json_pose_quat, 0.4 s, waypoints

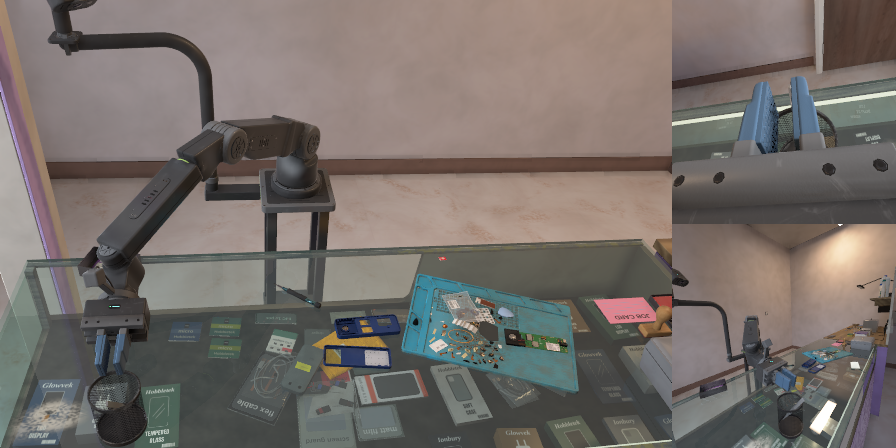R 661 -352 1010, 98 -1 -21, -1 -100 0, 15. Camera 1301 -142 1737, -80 16 -59, 14 99 7
{"arm": {"position": [0.661, -0.352, 1.010], "rotation": [0.002, 0.777, -0.004, 0.629], "gripper": 0.015}}

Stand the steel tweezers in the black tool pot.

{"arm": {"position": [0.637, -0.343, 1.057], "rotation": [0.001, 0.777, -0.002, 0.629], "gripper": 0.064}}
